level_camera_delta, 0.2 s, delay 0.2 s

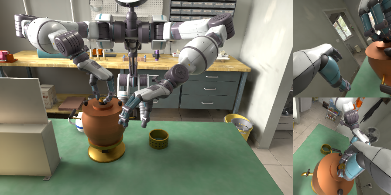R -179 373 772, 0 100 0, 95 0 -30, 22, tips 22 35 153, 30 77 154, 6 77 155. L -36 405 627, -35 87 -36, 60 50 62, 100, tips 21 2 153, 29 -118 155, 6 -118 155. Base. Camera 1482, 1 43 90, 100 -2 0

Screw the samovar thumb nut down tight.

R501500498499561500486t500514497i499492497m500495498 L500500499500500500499t500500500i500500500m500500500 B500500500
